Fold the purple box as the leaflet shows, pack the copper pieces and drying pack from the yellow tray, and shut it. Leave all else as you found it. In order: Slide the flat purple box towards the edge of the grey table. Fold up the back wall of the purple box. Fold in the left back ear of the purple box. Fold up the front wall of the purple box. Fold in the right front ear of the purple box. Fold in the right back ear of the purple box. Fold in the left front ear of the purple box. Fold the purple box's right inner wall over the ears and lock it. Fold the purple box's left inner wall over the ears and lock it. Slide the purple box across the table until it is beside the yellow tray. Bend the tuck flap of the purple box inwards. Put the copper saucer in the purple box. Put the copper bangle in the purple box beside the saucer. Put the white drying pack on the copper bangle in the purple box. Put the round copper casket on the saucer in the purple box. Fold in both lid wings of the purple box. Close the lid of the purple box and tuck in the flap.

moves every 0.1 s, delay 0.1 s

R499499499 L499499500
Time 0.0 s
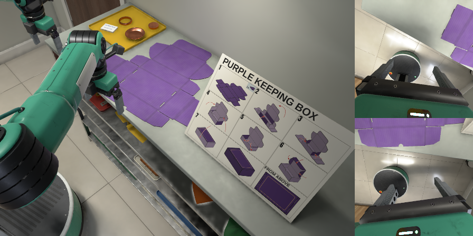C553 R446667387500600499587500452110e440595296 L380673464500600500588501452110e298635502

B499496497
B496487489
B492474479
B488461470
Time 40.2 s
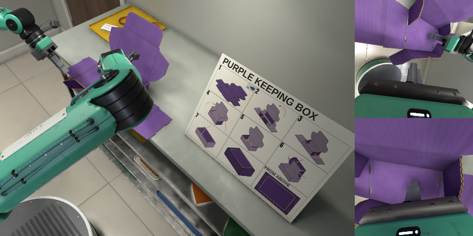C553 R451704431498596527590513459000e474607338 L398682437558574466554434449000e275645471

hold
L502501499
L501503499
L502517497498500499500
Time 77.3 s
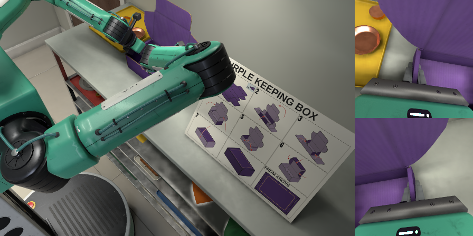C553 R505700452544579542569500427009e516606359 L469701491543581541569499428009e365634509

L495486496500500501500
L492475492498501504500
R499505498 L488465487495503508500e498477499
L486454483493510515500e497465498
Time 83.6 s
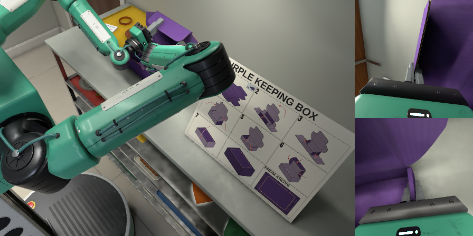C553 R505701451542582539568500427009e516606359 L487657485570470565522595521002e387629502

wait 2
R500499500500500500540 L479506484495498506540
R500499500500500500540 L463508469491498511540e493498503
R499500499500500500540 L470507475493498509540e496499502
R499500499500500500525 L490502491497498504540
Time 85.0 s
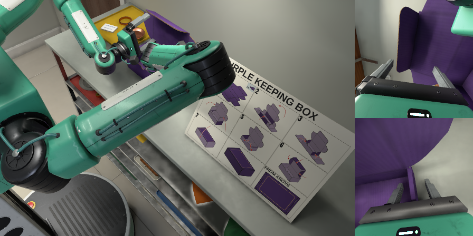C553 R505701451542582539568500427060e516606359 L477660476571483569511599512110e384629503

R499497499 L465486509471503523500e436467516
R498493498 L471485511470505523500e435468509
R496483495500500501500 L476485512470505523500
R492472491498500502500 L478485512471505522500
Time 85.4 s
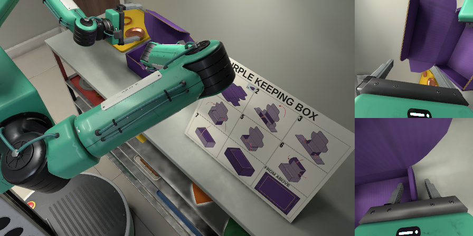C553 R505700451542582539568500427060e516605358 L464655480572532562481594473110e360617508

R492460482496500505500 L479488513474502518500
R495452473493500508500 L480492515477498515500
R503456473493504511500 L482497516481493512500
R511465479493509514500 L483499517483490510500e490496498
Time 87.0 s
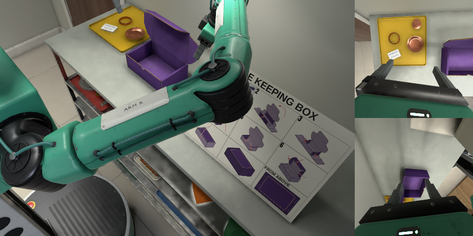C553 R522657438466593516448495415060e521600338 L436658515515597521562507422110e335612508

R512492523498518514500 L494513516495465498500e506506502
R504496507500507505500 L497504505499487499500e503503501
R499498498 Le502500500
hold
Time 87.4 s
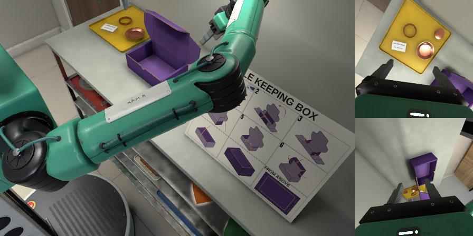C553 R527654449452585524428479433060e520605347 L434664523508598519593500463110e337614509

hold
L501500500500500500500
hold
L505507500500496500500
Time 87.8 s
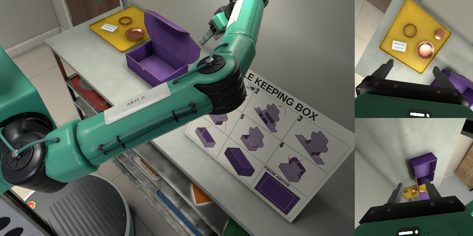C553 R527654448453585525428479433060e520605347 L434664523508598519593500463110e337614508

L515525503500487500500
L525541506500479500500
L529547507500476500500e541514502
L529546507500476500500e543515500
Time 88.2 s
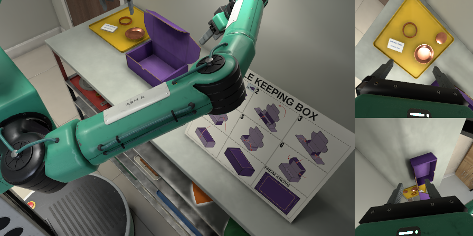C553 R527654448453585525428480433060e520605347 L440674525504598520598500480110e345617509

L527544507501477500500e543518498
L521536505501481499500e535516497
L511518502
hold
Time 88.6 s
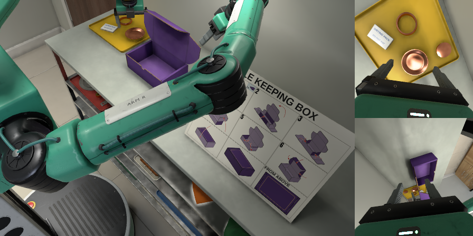C553 R527654448453585525428480433060e520605347 L451693528497598520599500513110e361623509

L499498499500500500500
R499499499
hold
L499503499
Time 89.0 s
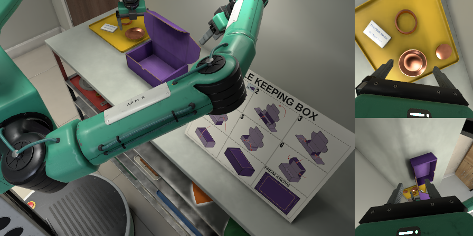C553 R527654448453585525428480433060e520605347 L452694528497598520599500515110e362624509

L498512498
L498519498
L499519499
L500514499
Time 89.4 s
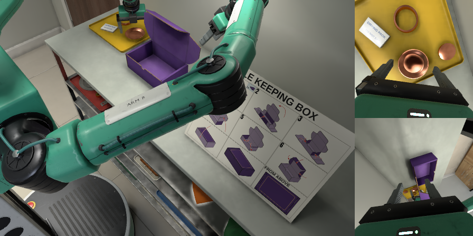C553 R527654448453585525428480433060e520605347 L452699528497598520599500515110e362626509

L500506499
hold
hold
hold
hold
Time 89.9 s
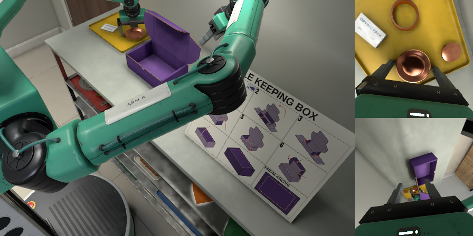C553 R527654448453585525428480433060e520605347 L452703528497598520599500515110e363628509

L499499499500500500474
hold
hold
hold
L499494499
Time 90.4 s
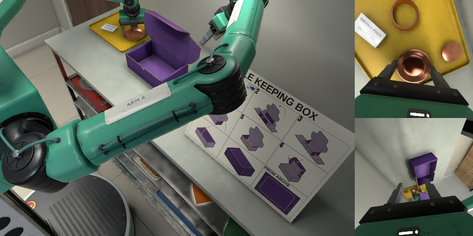C553 R527654448453585525428480433060e520605347 L452703528497598520599500515090e363628509

L499485498
L498473492501502499490e497486499
L495463480503506500500
L489458463504510500500
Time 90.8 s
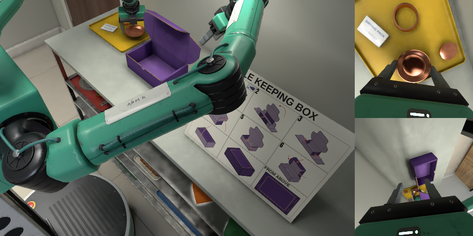C553 R527654448453585525428479433060e520605347 L451698527498598521599500514090e361625509

L483460445505514500500
L487468436505515501500e494481498
L502481436504514501500e516483495
L520491439502511501500
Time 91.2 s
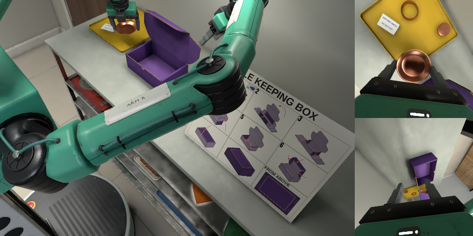C553 R527654448453585525428480433060e520605347 L447681506502596528600499495090e355616509

L535497441500508501500
L542499443499505500500e558497484
L544501447e560497479
L542503452e558501476
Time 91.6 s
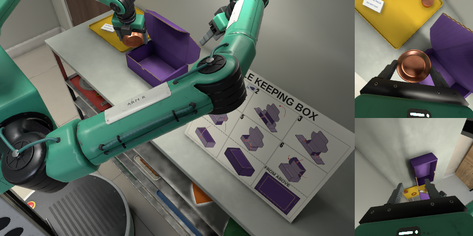C553 R527654448453585525428479433060e520605347 L460679481505596529598500482090e374613504

L538506458e551505476
L534516466499498500500e544512478
L530531475496495500500e539523481
L525540485494493500500e528528487
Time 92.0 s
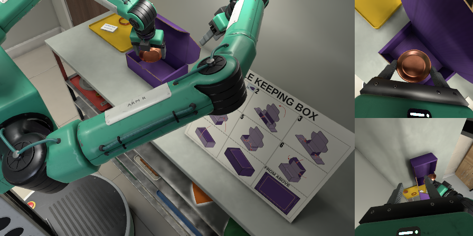C553 R527654448453585525428480433060e520605347 L477683463504596528599501483090e397614494

L517541493494494500500
L509534498496496500500
L502523500
L499512501
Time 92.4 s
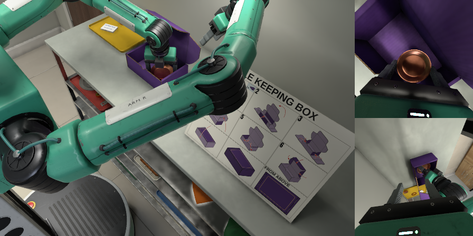C553 R527654448453585525428480433060e520605347 L486700458501598521600501492090e406625490

L498505500500500499500
hold
hold
hold
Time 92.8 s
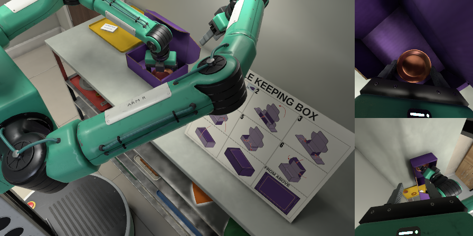C553 R527654448453585525428480433060e520605347 L486703458502598521600500492090e406627490

L499500500500500500510
L499500500500500500508
L499499500
hold
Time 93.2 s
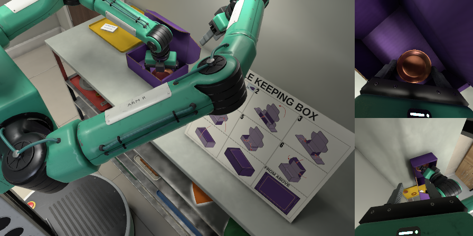C553 R527654448453585525428480433060e520605347 L486704458501598521600500492098e406628490

L499493500
L498481500
L493468502502502499500
L484458505505506499500e486472506
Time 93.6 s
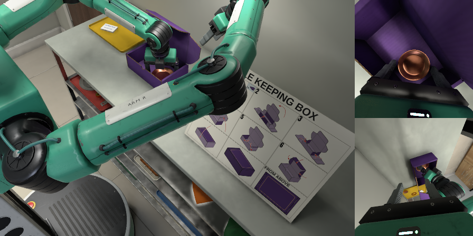C553 R527654448453585525428480433060e520605347 L486698459502598521600500492098e405626490

L475457512507507499500
L466465523505506500500
L459477534502503500500
L454486545501501500500e445493526
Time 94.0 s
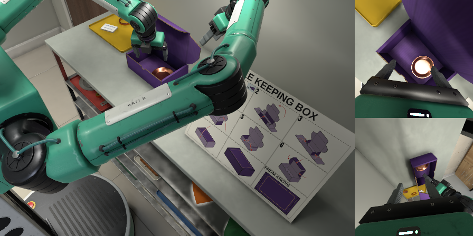C553 R527654448453585525428480433060e520605347 L474682466505596528598500483098e395615495

L452492551e441497524
L454496552e442502520
L458498553500499500500e444506516
L463499554500498500500e450506511
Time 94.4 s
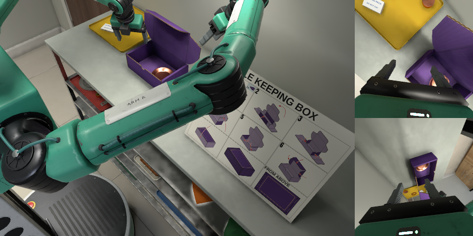C553 R527654448453585525428480433060e520605347 L454680487506596529598499482098e369613505

L467501556500498501500
L473503556499498501500
L478507557
L483511558498498500500e481510502
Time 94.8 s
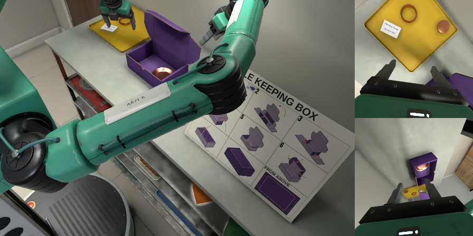C553 R527654448453585525428480433060e520605347 L441681512504596528599500485098e349616509

L488514560498498500500e491508501
L493516560498498500500
L498519561497498500500
L504522563496498501500
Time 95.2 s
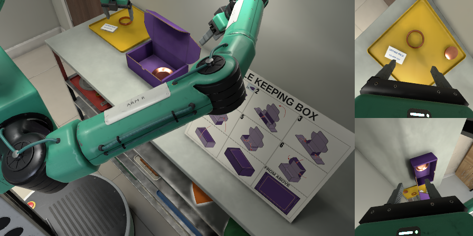C553 R527654448453585525428480433060e520605347 L436688538503597524599500488098e342621510

L506519551
L504510525499500500500
hold
hold
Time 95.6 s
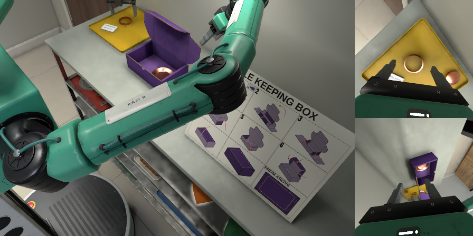C553 R527654448453585525428479433060e520605347 L437695556502598520599500489098e350627510

hold
L501499499
L501500499501500500492
L500508500
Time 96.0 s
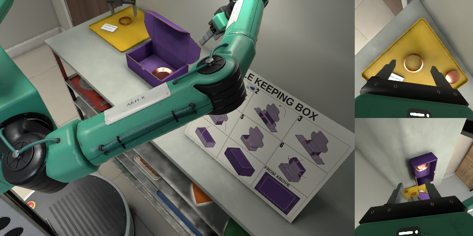C553 R527654448453585525428480433060e520605347 L437694556502598520599500489098e350627510

L500516501e507506500
L500520501e508507500
L500518500
L500510499
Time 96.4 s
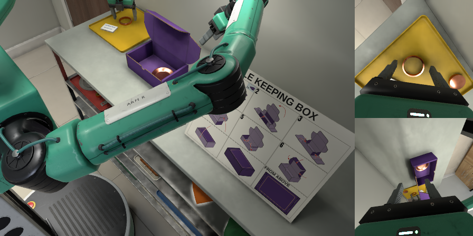C553 R527654448453585525428480433060e520605347 L437702556502598521599500489090e351628511

L500502498
hold
hold
hold
hold
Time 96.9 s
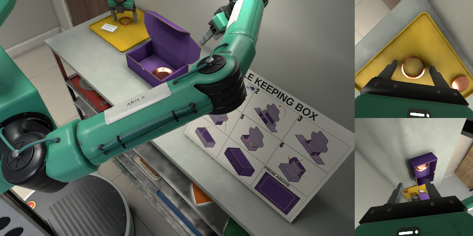C553 R527654448453585525428480433060e520605347 L437703556502598521599500489090e351630511

hold
hold
L500498498
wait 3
L499499499500500500471
hold
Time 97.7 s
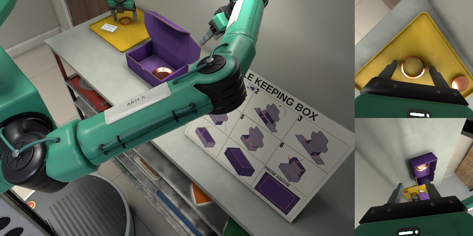C553 R527654448453585525428480433060e520605347 L437703556502598521599500489090e351630511

hold
hold
L500495499
L500486498500500500495
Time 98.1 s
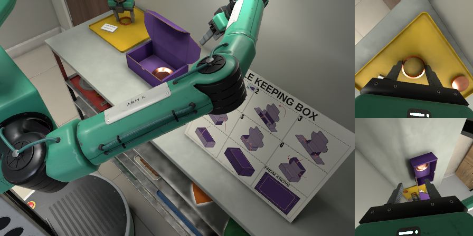C553 R527654448453585525428480433060e520605347 L437703556502598521599500489064e351630511

L501477491
L502470477501500500500
L504468463502501500500e495485499
L505472452503502500500e494483498
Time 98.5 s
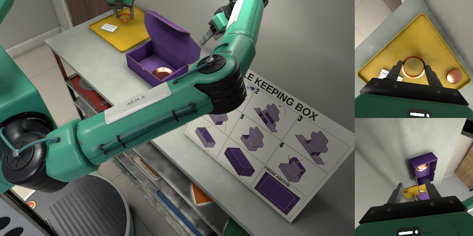C553 R527654448453585525428479433060e520605347 L437697554502598521599500489064e349626511

L505477443503502500500e495485498
L504479434503501500500e499487498
L505481429503501500500e506487498
L508484427502502500500e515489498
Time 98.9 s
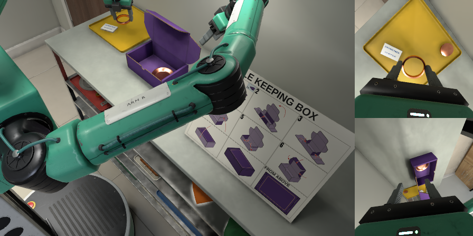C553 R527654448453585525428480433060e520605347 L440685528504596526599500486064e346619510

L514488429502502500500e526490497
L522492436501502500500e537491495
L528495442e546492492
L532496446500501500500e551493489
